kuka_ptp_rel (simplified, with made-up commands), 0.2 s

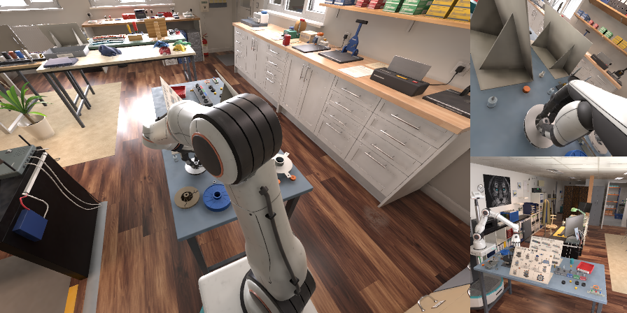R joints -21 18 107 -63 67 87, 622 78 75, 0 0 -100, 51 -86 0, 10, tips 21 50 176, 34 81 178, 9 81 178, -15 61 80, -31 60 73. Torso joints 460. Base. Head -22 45. Camera 17 126 689, 66 -27 -71, -37 -93 0

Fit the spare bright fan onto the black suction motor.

PTP_REL {A1 0.10, A2 -2.14, A3 -1.45, A4 0.44, A5 3.10, A6 -3.98}
GRIP(0.0)
